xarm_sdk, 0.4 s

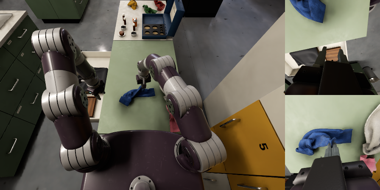R 542 -6 227, 0 0 -100, 23 -97 0, 4. L 423 272 303, 1 0 -100, -91 41 -1, 40. Base. Head 0 60. Camera 11 2 1024, 50 0 -87, 0 -100 0
right.set_servo_cartesian([541.9, -5.5, 226.7, -179.9, -0.2, 13.1])
right.set_gripper_position(39)
left.set_servo_cartesian([422.9, 272.5, 303.3, -179.5, 0.0, -114.1])
left.set_gripper_position(363)
base.move(0.0, 0.0, 0.0)
head.move(0.0, 60.1)

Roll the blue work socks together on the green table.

right.set_servo_cartesian([542.0, -7.8, 226.7, -180.2, -0.5, 30.6])
right.set_gripper_position(0)
left.set_servo_cartesian([423.0, 272.5, 303.3, -179.5, 0.0, -114.1])
base.move(-0.2, 0.0, 0.0)
